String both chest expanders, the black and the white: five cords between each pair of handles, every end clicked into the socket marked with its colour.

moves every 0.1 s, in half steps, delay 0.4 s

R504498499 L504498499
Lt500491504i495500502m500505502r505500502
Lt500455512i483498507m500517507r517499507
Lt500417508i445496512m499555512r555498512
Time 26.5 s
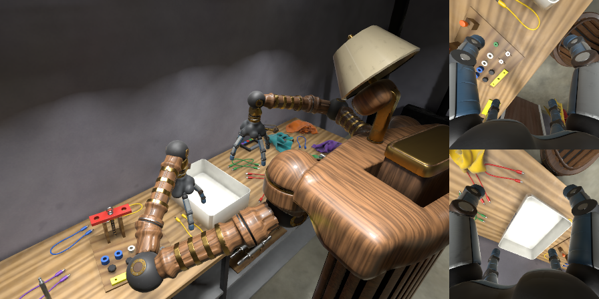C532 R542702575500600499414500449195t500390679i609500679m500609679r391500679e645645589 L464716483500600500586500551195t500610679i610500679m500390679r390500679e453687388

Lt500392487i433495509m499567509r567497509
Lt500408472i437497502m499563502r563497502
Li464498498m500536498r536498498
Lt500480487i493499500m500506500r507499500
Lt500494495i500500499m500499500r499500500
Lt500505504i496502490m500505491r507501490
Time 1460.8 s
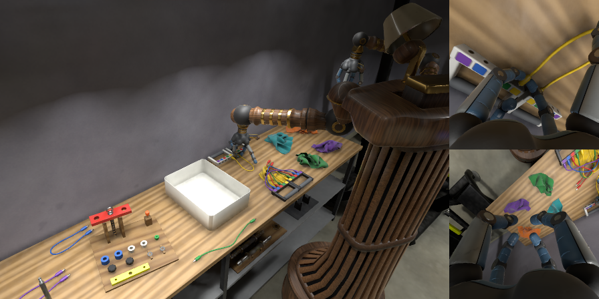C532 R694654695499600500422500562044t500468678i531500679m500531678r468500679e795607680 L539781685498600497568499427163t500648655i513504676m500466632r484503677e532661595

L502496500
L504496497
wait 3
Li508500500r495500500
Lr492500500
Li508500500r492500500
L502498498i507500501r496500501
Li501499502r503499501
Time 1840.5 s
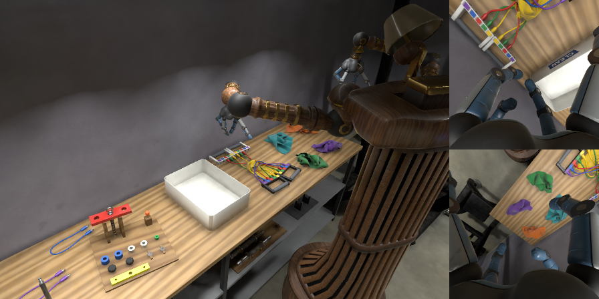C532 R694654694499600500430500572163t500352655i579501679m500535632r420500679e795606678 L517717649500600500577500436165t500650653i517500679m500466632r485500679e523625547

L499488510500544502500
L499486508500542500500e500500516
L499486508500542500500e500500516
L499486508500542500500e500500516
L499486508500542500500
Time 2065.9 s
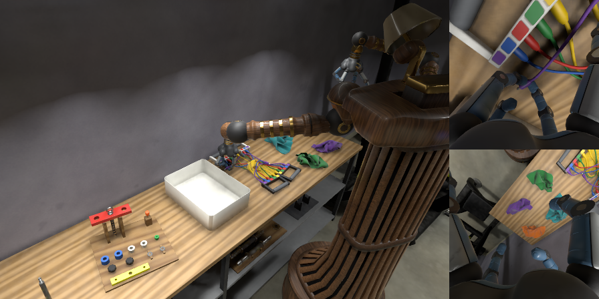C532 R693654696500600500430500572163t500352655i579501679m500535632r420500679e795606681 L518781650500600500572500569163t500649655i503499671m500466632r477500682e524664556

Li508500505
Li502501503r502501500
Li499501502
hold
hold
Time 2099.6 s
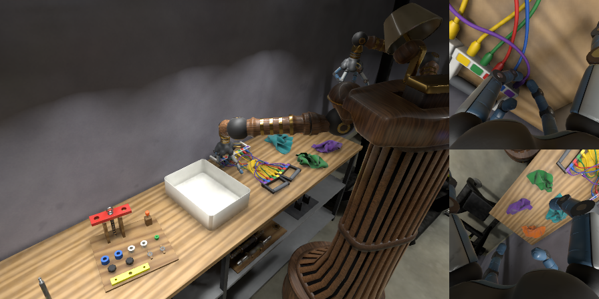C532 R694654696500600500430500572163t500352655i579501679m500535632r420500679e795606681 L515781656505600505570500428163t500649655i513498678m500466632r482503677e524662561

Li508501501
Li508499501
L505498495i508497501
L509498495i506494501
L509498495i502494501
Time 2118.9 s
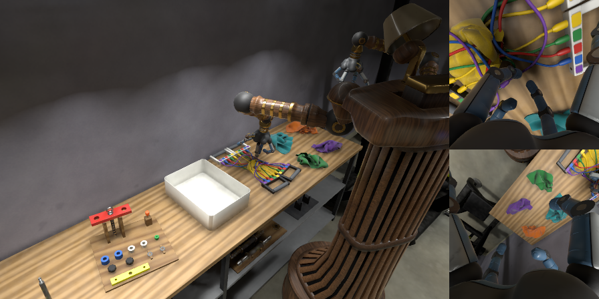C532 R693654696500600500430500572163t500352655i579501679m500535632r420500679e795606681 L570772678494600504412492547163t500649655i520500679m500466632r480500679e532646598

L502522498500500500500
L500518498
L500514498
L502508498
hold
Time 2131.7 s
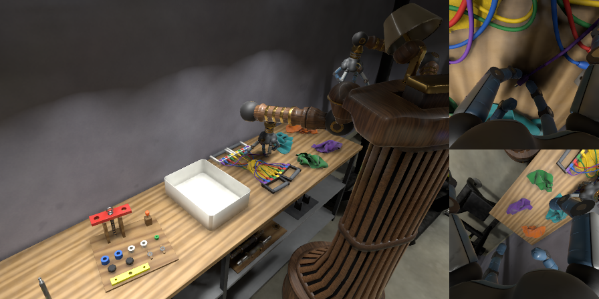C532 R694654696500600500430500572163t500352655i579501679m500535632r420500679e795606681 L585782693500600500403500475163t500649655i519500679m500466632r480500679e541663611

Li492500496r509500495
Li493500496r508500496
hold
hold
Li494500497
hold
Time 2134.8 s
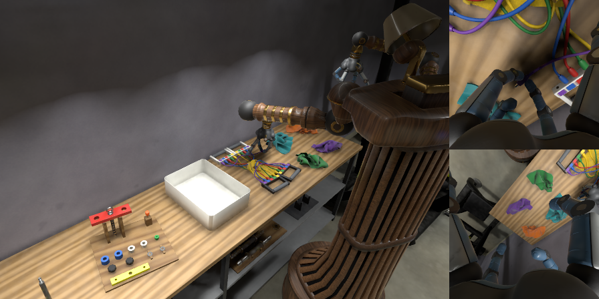C532 R694654696500600500430500572163t500352655i579501679m500535632r420500679e795606681 L579774694500600500424500435163t500649655i513500679m500466632r485500678e539661607

L470492515503468504500
L461496520503470510500
L453498527506472515500
L450500532507476519500
L452502531507480521500e519492530
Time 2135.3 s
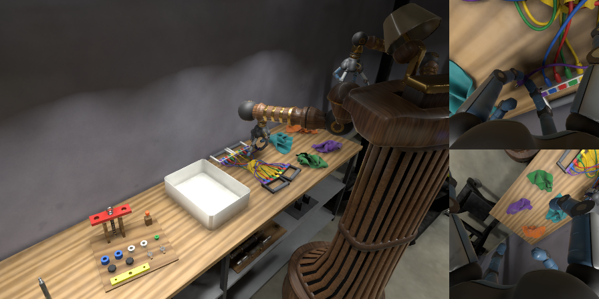C532 R694654696500600500430500572163t500352655i579501679m500535632r420500679e795606681 L572773697500600500448500414163t500649655i513500679m500466632r485500678e539660607

L468506519506488515500
L487508508503494510500
L496508501
hold
hold
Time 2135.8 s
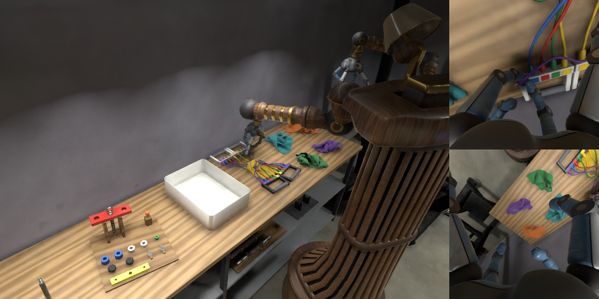C532 R694654696500600500430500572163t500352655i579501679m500535632r420500679e795606680 L558773705486599503472499404163t500649655i513500679m500466632r485500678e541660611

hold
hold
hold
hold
L502500500502498500500
L502502502502496502500
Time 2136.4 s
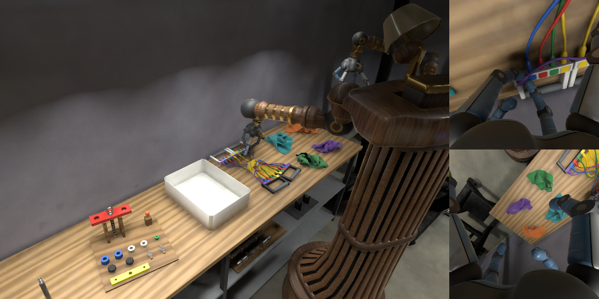C532 R694654696500600500430500572163t500352655i579501679m500535632r420500679e795606680 L556775707482598504474499403163t500649655i513500679m500466632r485500678e542660613

L502504502
L502506500501498504500
L502506498501500506500
L502508498
L502510498501500504500
L502512498501500504500
L500514498501500504500
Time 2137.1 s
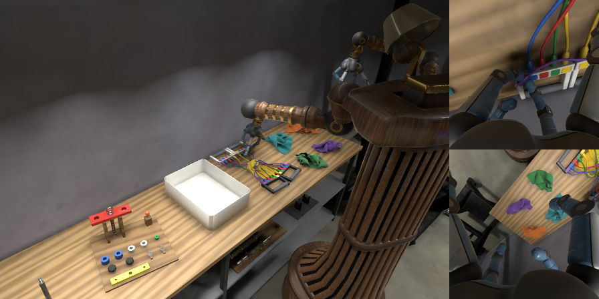C532 R694654696500600500430500572163t500352655i579501679m500535632r420500679e795606680 L556776707480598505477500403163t500649655i513500678m500466632r485500678e543661613

L499514496i492499496r510499495
hold
hold
L501504496
L502498498
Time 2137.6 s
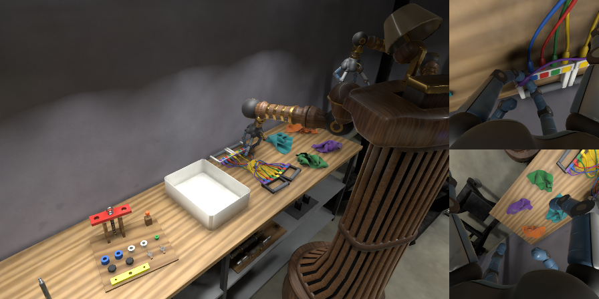C532 R694654695500600500430500572163t500352655i579501679m500535632r420500679e795606681 L556776707476597506476500403163t500649655i512500678m500466632r483501679e543661614

L502494498
L502490498
hold
L501494496i491500495
Lr510500495
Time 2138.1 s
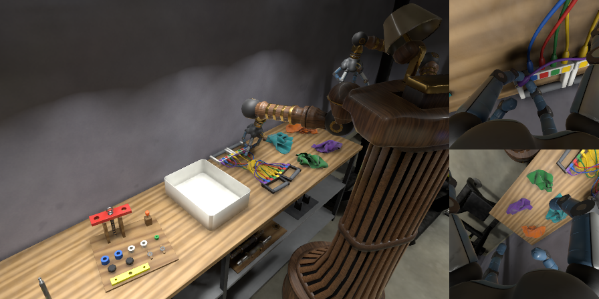C532 R694654696500600500430500572163t500352655i579501679m500535632r420500679e795606681 L556776707476597506476500403163t500649655i513500678m500466632r483500679e543661614

hold
hold
hold
hold
Li484501490r517500490
hold
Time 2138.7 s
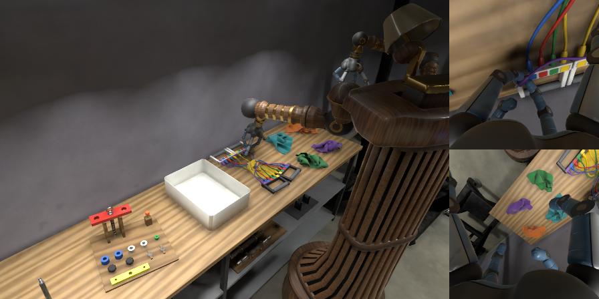C532 R694654696500600500430500572163t500352655i579501679m500535632r420500679e795606680 L556775707476597506476500403163t500649655i513499678m500466632r483500679e543660614

hold
Lr516500491
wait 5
L506498497500492500500
L509496495502480498500e510506513
L511496492502472498500e510506511
L513496490502468498500e510510511
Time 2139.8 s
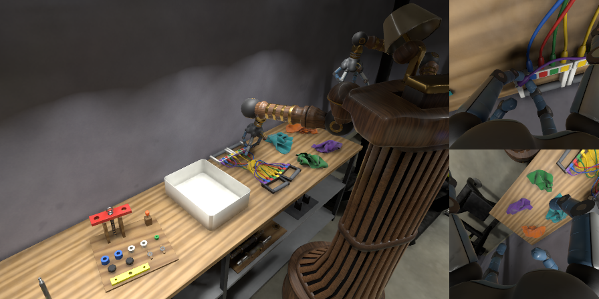C532 R694654696500600500430500572163t500352655i579501679m500535632r420500679e795606680 L556775707476597506476500403163t500649655i512500678m500466632r484500679e543660614

L514498488501464496500e510516511
L513496490501464496500e510516511
L513496490499464496500e509514509
L515496490499464496500e509512509
L515496490502464498500e509512509
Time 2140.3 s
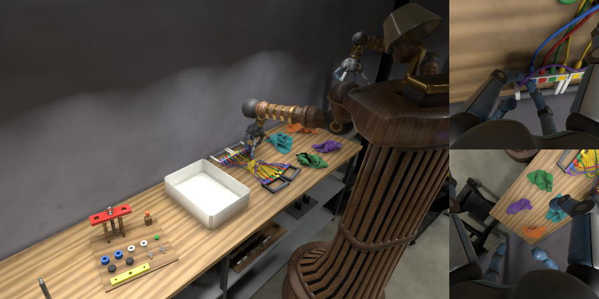C532 R694654696500600500430500572163t500352655i579501679m500535632r420500679e795606681 L559775705477597501500501400163t500649655i512500678m500466632r484500679e544661615

L515498490502464498500e507512503
L514498488501466496500e507516505
L512496488501466496500e504514501
L513496490501464496500e504512501
L514500488499466496500
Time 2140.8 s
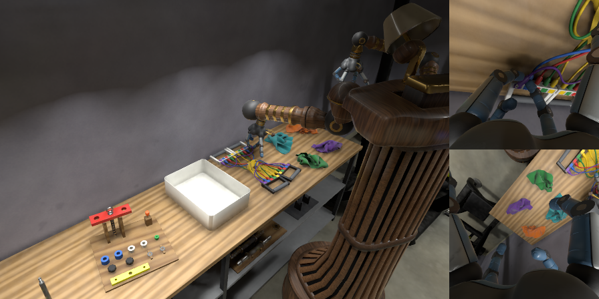C532 R694654696500600500430500572163t500352655i579501679m500535632r420500679e795606681 L563774703482598495535501406163t500649655i512500678m500466632r484500679e545663615

L511510490500474498500
L507522495500482498500
L506526497500490498500
L502522498502498500500
L502512498
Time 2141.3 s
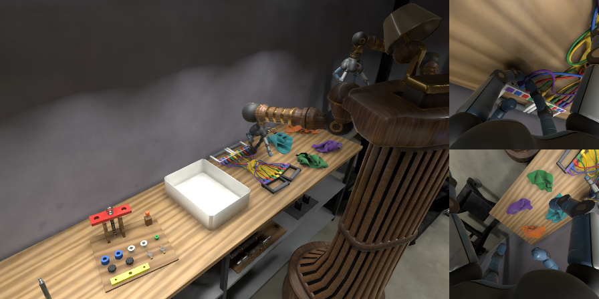C532 R694654696500600500430500572163t500352655i579501679m500535632r420500679e795606681 L566775700488599490564500423163t500649655i512500678m500466632r484500679e545666614

hold
hold
hold
L500498498
hold
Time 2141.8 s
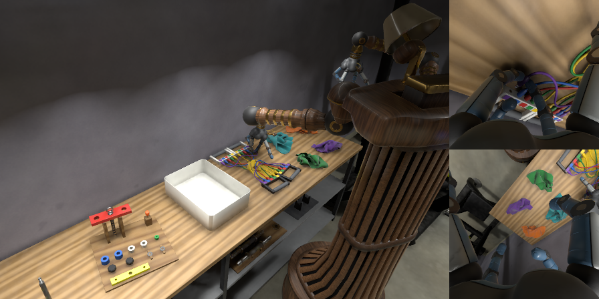C532 R694654696500600500430500572163t500352655i579501679m500535632r420500679e795606681 L567780700489599490568500427163t500649655i512500678m500466632r484500679e546671614

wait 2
L500500502495496505500
L497500508490494512500
L496502515484492516500
L494504515484492516500
L496502513490496512500
L495500507e526498528
L496498501e515500518
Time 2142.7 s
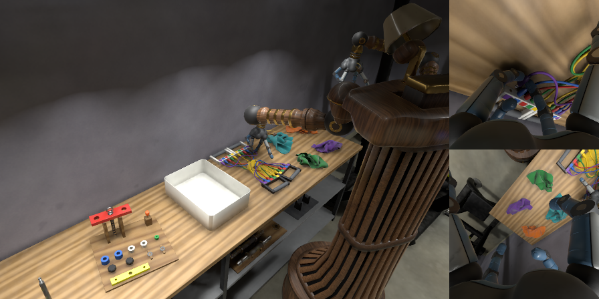C532 R693654695500600500430500572163t500352655i579501679m500535632r420500679e795606680 L567781700486598486570500428163t500649655i512500678m500466632r484500679e549671618

hold
L500498498
hold
hold
hold
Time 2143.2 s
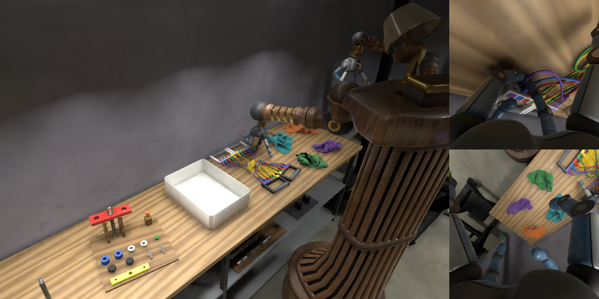C532 R694654696500600500430500572163t500352655i579501679m500535632r420500679e795606681 L565781703478595477572500431163t500649655i512500678m500466632r484500679e557670627

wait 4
L500498498
hold
hold
L500498498500498500500
L498500498500498502500
L498500498500498502500
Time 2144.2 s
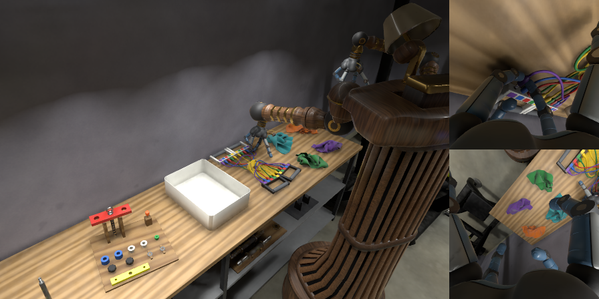C532 R694654696500600500430500572163t500352655i579501679m500535632r420500679e795606681 L564781703478595477572500431163t500649655i512500678m500466632r484500679e556670627

hold
hold
hold
L500498500
L498498502
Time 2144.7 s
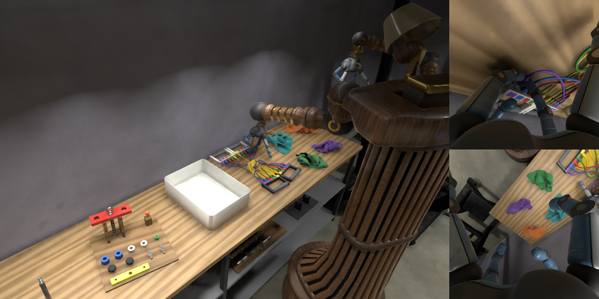C532 R694654696500600500430500572163t500352655i579501679m500535632r420500679e795606681 L564781703478595477573501432163t500649655i512500678m500466632r484500679e557670627

hold
L498498500
L496498501
L498498502
L498498500
hold
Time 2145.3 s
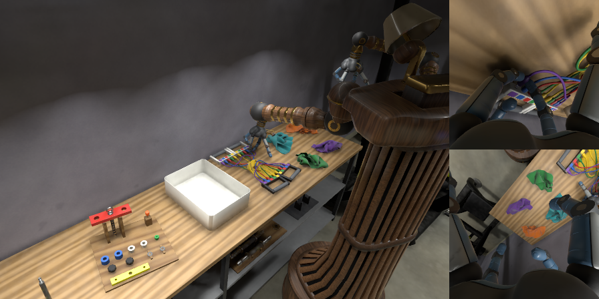C532 R694654696500600500430500572163t500352655i579501679m500535632r420500679e795606680 L564782704478595477573500432163t500649655i512500678m500466632r484500679e557671627

L500498498
hold
hold
hold
hold
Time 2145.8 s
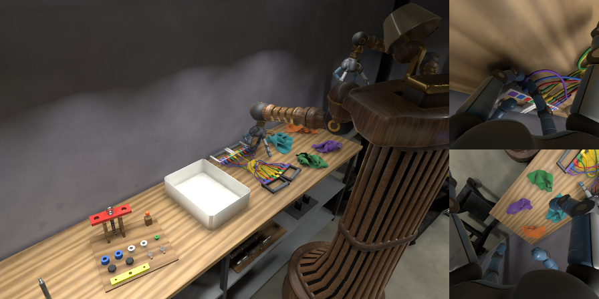C532 R694654696500600500430500572163t500352655i579501679m500535632r420500679e795606681 L563781705478595477573500432163t500649655i512500678m500466632r484501679e558671628

hold
L498498502
L497498505500498500500
L497498505
L497498505
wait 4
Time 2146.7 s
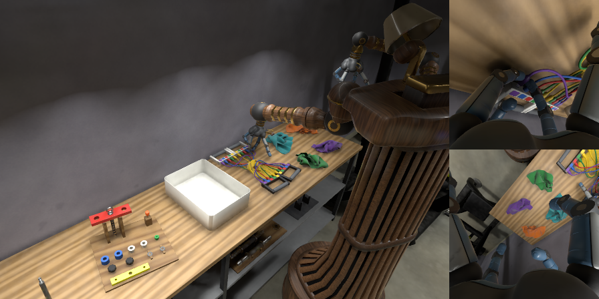C532 R694654696500600500430500572163t500352655i579501679m500535632r420500679e795606680 L562781706478595476574500433163t500649655i512502678m500466632r484503679e558671628

hold
hold
hold
L496498501
L494498501502502500500
L494498503
hold
L496498503
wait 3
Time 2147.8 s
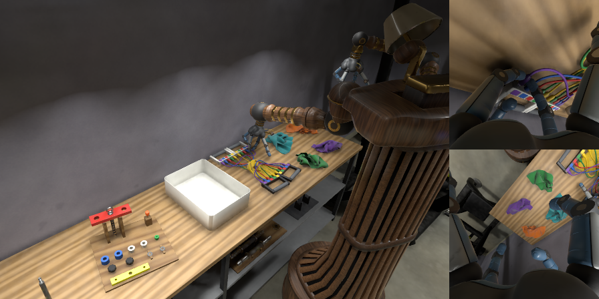C532 R694654696500600500430500572163t500352655i579501679m500535632r420500679e795606681 L562781706479595477574500432163t500649655i512504678m500466632r484505678e559671628

hold
hold
hold
L494498503500502502500
hold
L494498503500502500500
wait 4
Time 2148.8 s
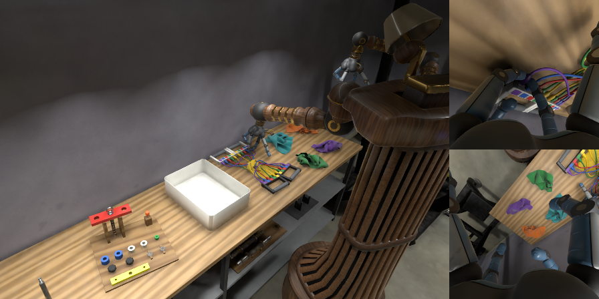C532 R694654696500600500430500572163t500352655i579501679m500535632r420500679e795606681 L562782706478595477573500432163t500649655i512504678m500466632r484506678e559671629

hold
hold
L492498503
L491498505
hold
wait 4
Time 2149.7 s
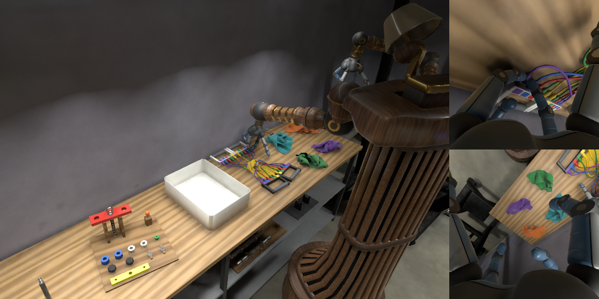C532 R694654696500600500430500572163t500352655i579501679m500535632r420500679e795606681 L561781707478595477573500432163t500649655i510503676m500466632r484505678e560671629

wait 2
L500500498
L501500496
L505500493
L508500489
L510502488
L510502488
L510500488
L509500491
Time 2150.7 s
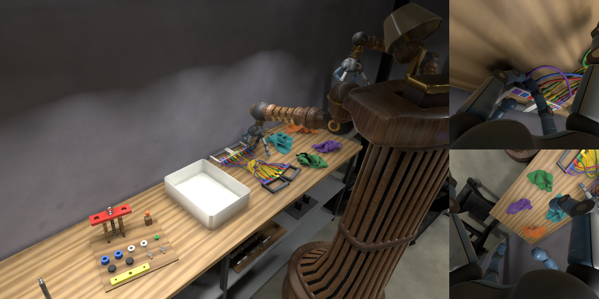C532 R694654696500600500430500572163t500352655i579501679m500535632r420500679e795606681 L561781707478595477573500431163t500649655i510500676m500466632r484503678e559671629

hold
hold
hold
hold
hold
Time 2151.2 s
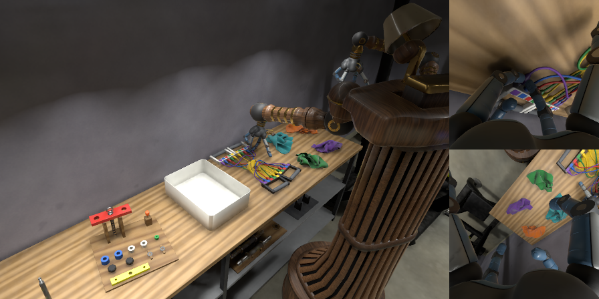C532 R694654696500600500430500572163t500352655i579501679m500535632r420500679e795606681 L564781705478595477573500431163t500649655i509498676m500466632r484500678e558671627

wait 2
Li508500501r502500501
Lr504500501
Li508500501r506500500
Li508500500
Lr507500497
Li502500499r505501496
Lr500501498
L502502498r495501500
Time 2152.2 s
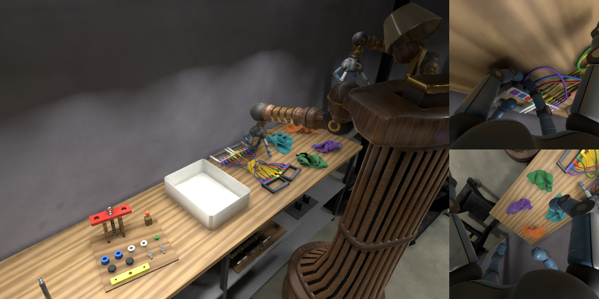C532 R694654695500600500430500572163t500352655i579501679m500535632r420500679e795606681 L564781704478595477573500431163t500649655i516498677m500466632r484500681e558671627

Li499500500r493501501
Lr491500502
Li501500501r492500503
Li502501502r494499503
Li503501502r501498502
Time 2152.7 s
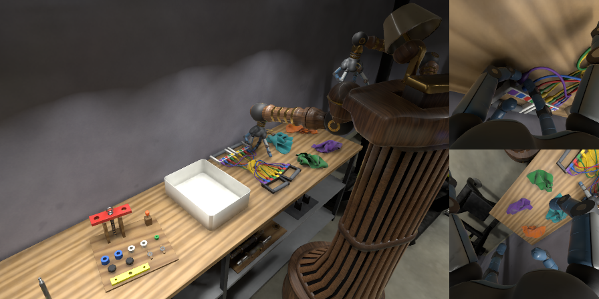C532 R694654696500600500430500572163t500352655i579501679m500535632r420500679e795606681 L564782705478595477573500431163t500649655i519498675m500466632r487500678e558671627

Li504501502r508498499
Lr508497499
Li505501501r510498498
Lr509500497
Lr507502496
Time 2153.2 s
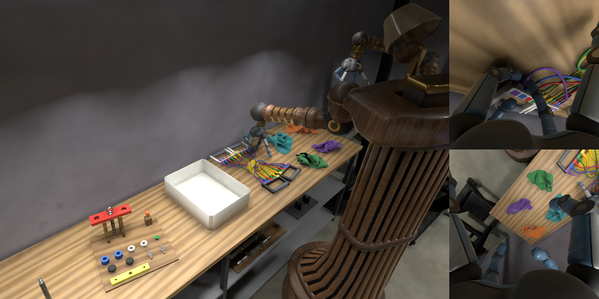C532 R694654696500600500430500572163t500352655i579501679m500535632r420500679e795606680 L564782705478595477573500431163t500649655i519498676m500466632r480500680e558671627

L503500493i503500501r499503499e505498505
L508500487i501500502r492504501
L508498483504502497500i500500502r492504501
L508498483507504493500i499501502r494501501
L504498483510506488500i499502502r499498500
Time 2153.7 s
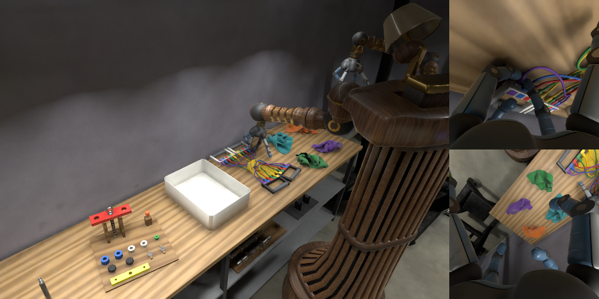C532 R694654696500600500430500572163t500352655i579501679m500535632r420500679e795606681 L563782704478595477573500431163t500649655i521499675m500466632r490499679e557671627

R499498496 L500498486514508484500i499502501r501498500
L496498488517510479500i499502499
L497498490519510479500i500500499
L497498492517508481500i501500500e470512450
L497498492514508484500i501500502e478510459
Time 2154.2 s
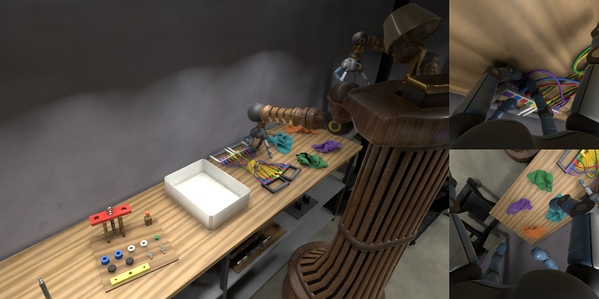C532 R694654696500600500430500572163t500352655i579501679m500535632r420500679e795606680 L565781701482597482571501429163t500649655i519498677m500466632r484502679e551670621

L499498494508506489500r499499501e488510475
L500500498
hold
hold
hold
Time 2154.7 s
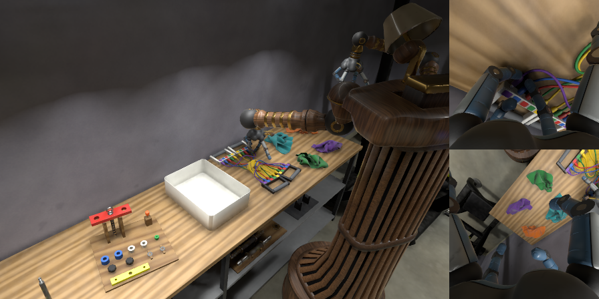C532 R693654695500600500430500572163t500352655i579501679m500535632r420500679e795606681 L565781700498600498564500424163t500649655i520500677m500466632r486501678e541672606

L502498498502500500500i498500501r497499501
hold
Li498500500
hold
hold
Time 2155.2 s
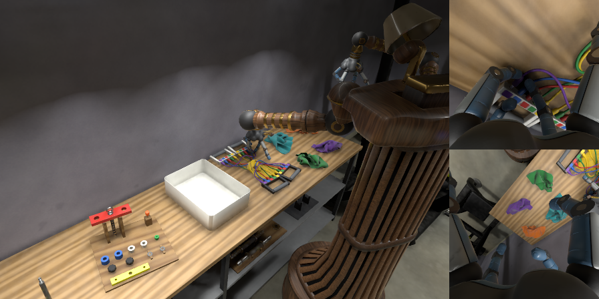C532 R694654696500600500430500572163t500352655i579501679m500535632r420500679e795606681 L565781700500600500564500423163t500649655i520500678m500466632r486501678e541673605

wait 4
L500502500500498500500
L500504502
L502506502500498500500
L502504502
hold
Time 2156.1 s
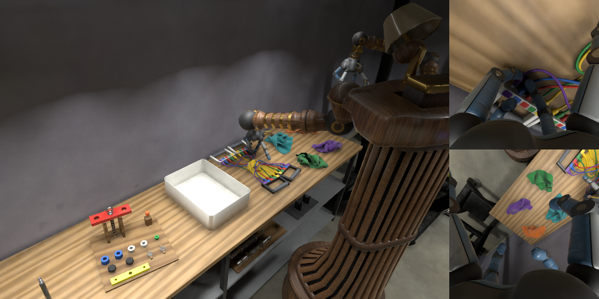C532 R694654696500600500430500572163t500352655i579501679m500535632r420500679e795606681 L565781700500600500564500423163t500649655i517500679m500466632r485501678e540673605

Li501500501r496499501
Li501500502r495498501
Lr493498502
Lr510499497
L498502498i488500495r511500497
Li488500495r511500496
